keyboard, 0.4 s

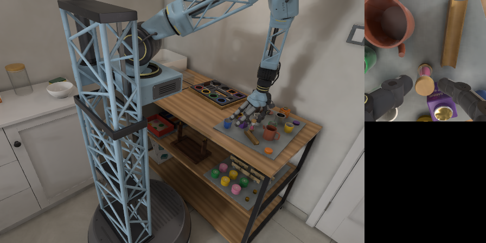R 421 641 1011, 0 100 1, -96 0 -29, 35, tips 0 -30 176, 30 122 159, 0 28 178, -30 122 159. Base. Camera 1499, 3 55 83, 100 -5 0

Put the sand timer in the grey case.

> x26 thumb 0 7 -2 index 0 -4 3 middle 0 -10 -3 ring 0 -4 2
